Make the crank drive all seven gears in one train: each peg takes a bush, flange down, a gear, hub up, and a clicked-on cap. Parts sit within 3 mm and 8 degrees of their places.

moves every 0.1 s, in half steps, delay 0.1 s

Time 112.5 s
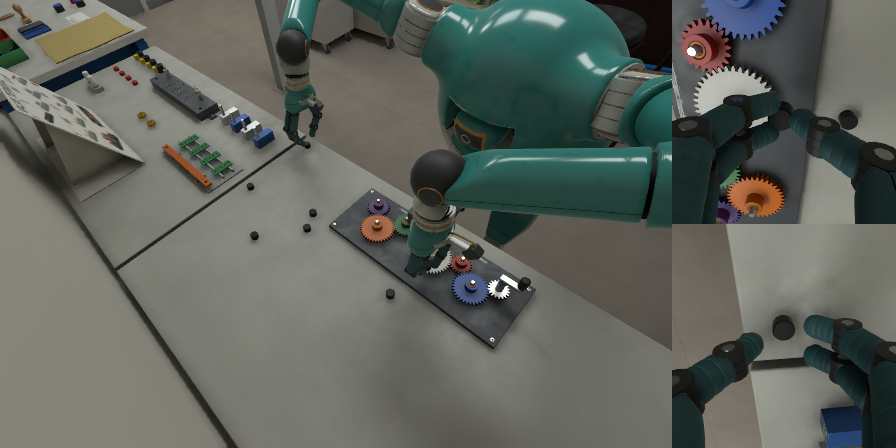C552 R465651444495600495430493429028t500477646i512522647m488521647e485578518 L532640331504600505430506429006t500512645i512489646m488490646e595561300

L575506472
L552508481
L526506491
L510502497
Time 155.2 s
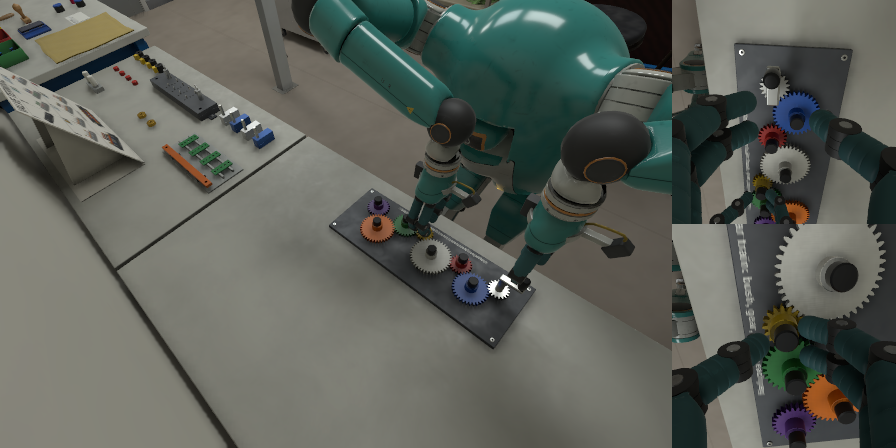C552 R533645358495600495430493429025t500478645i512520646m488521646e489559411 L564623318500600500430500429035t500526645i512473646m488475646e635566298

hold
R500500500
R500486500i500501500
R498468501
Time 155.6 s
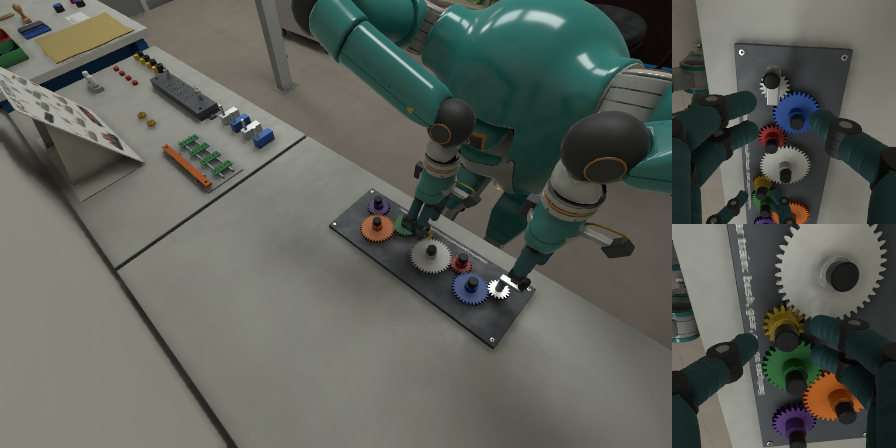C552 R533645359495600495430493429035t500473645i512525646m488526647e489559411 L564623318500600500430500429035t500526645i512473646m488475646e635566298

R488444510502500499500
R474426519
R456428534502500499500e476468562
R442438546503500497500e467472576
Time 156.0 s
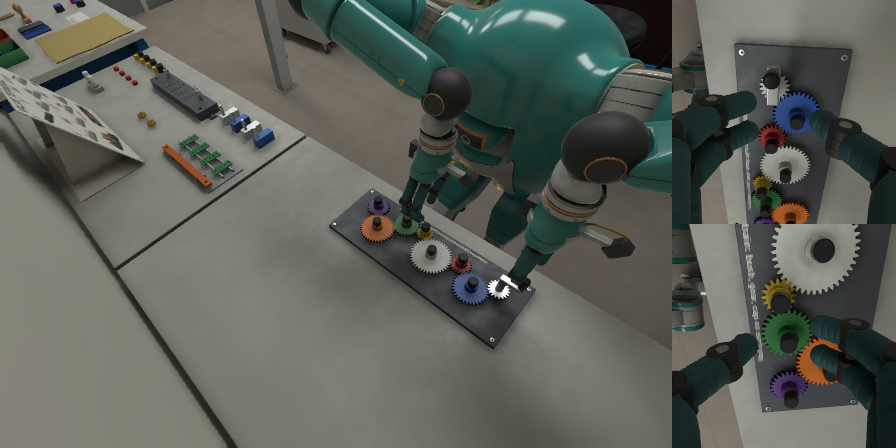C552 R530632362496600495430494429035t500473645i512526646m488526647e486555417 L564623318500600500430500429035t500526645i512473646m488475646e635566298

R430448553
R424458555
R422470559504500499500
R422476559
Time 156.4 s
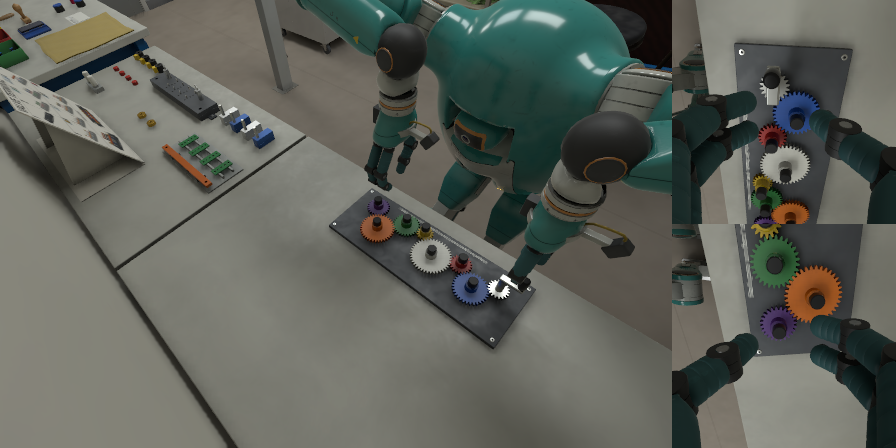C552 R512621375497600497430496429035t500473645i512526646m488526647e476552440 L564623318500600500430500429035t500526645i512473646m488475646e635566299

R419480559503500497500e475508588
R419484559
R419488562502500499500
R420494561504500499500
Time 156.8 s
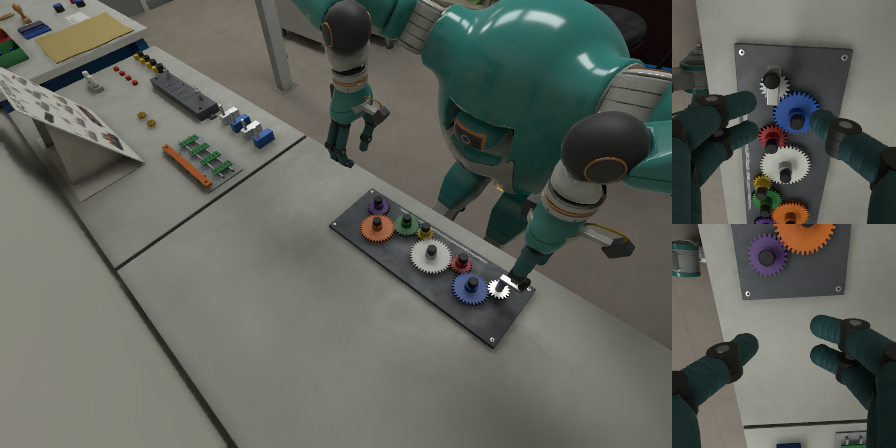C552 R496617387499600498430498429035t500473645i512526646m488526647e472554455 L564623318500600500430500429035t500526645i512473646m488475646e635566298

R421498558
R427500553502500499500e497518565
R445504540
R466508525
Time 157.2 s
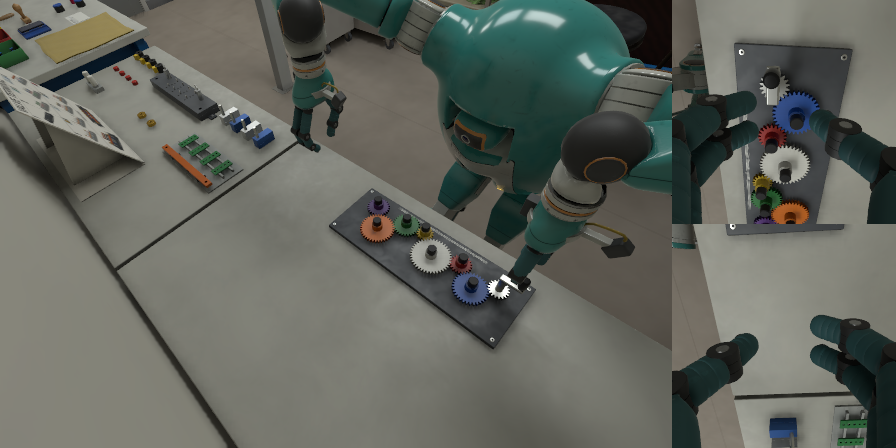C552 R480617399500600499430500429035t500473645i512526646m488526647e470559472 L564623318500600500430500429035t500526645i512473646m488475646e635566299

R485506510
hold
hold
hold
L513494487
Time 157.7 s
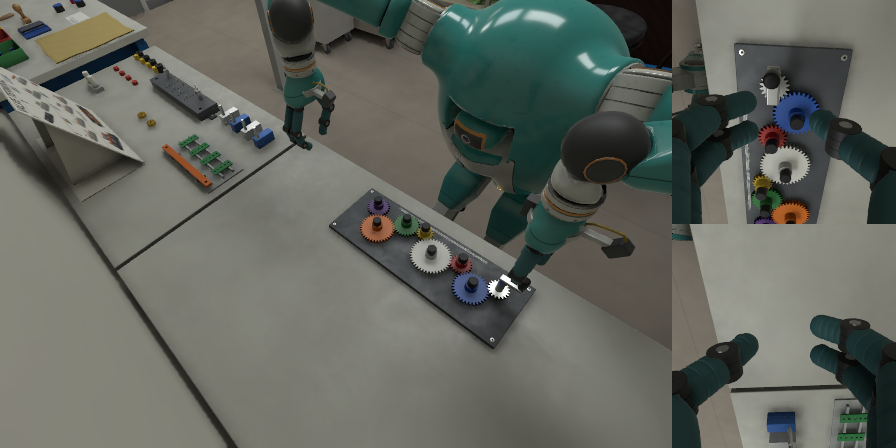C552 R477618402500600499430500429035t500473645i512526646m488526647e469560476 L564623318500600500430500429035t500526645i512473646m488475646e635566299

L528488471
L544482456
L552478447
L552476447
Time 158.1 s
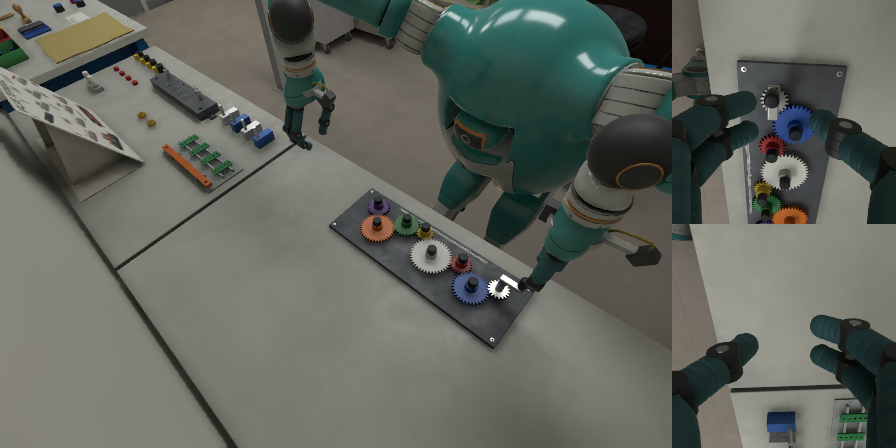C552 R477618402500600499430500429035t500473645i512526646m488526647e469560476 L569620313500600500430500429035t500526645i512473646m488475646e642568300

L549480452
L536484462
L527488473
L514494486
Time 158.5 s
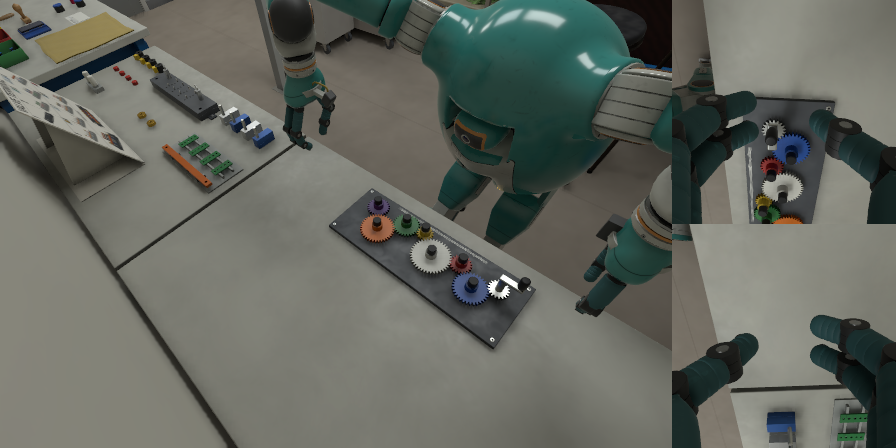C552 R477618401500600499430500429035t500473645i512526646m488526647e469560476 L580616303500600501430500429035t500526645i512473646m488475646e652573303

hold
hold
hold
hold
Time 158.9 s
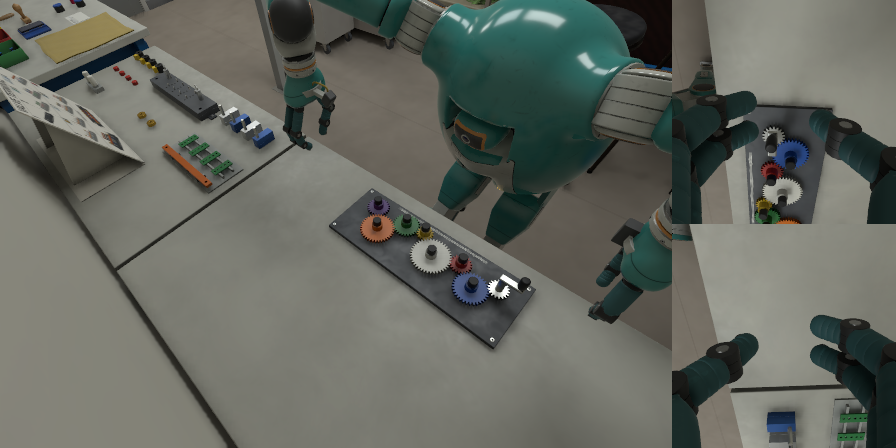C552 R477618402500600499430500429035t500473645i512526646m488526647e469560476 L582615301500600500430500429035t500526645i512473646m488475646e653574303

hold
hold
hold
hold
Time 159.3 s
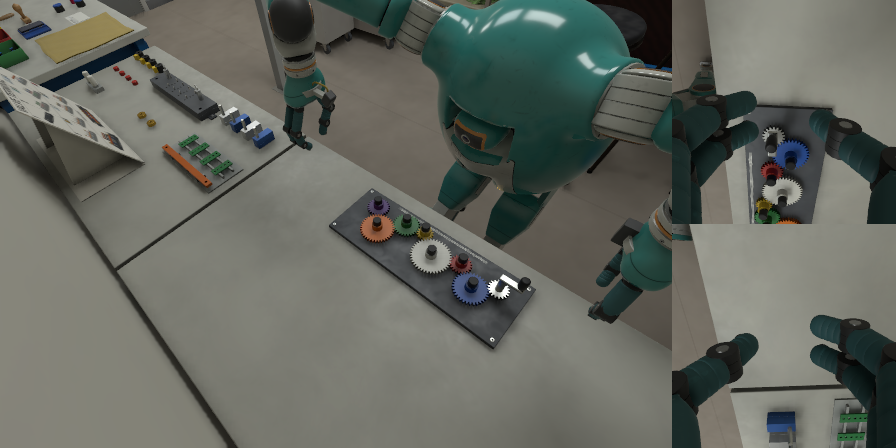C552 R477618401500600499430500429035t500473645i512526646m488526647e469560476 L582615301500600500430500429035t500526645i512473646m488475646e653574303

hold
hold
hold
hold
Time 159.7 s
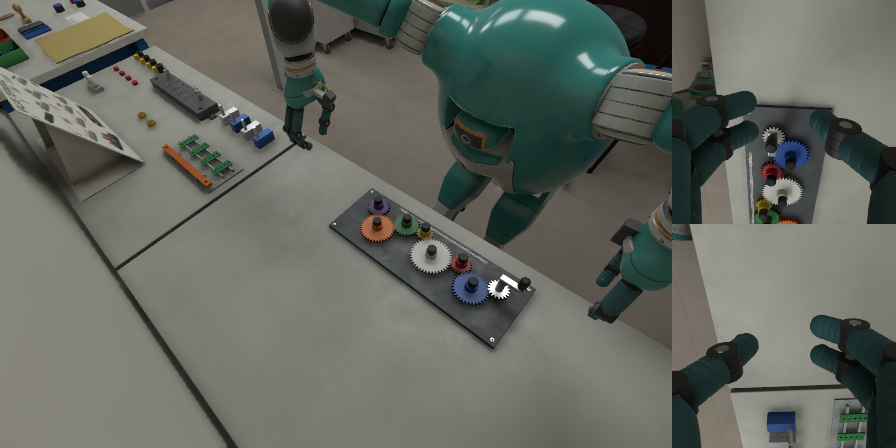C552 R477618401500600499430500429035t500473645i512526646m488526647e469560476 L582615301500600500430500429035t500526645i512473646m488475646e653574303

done
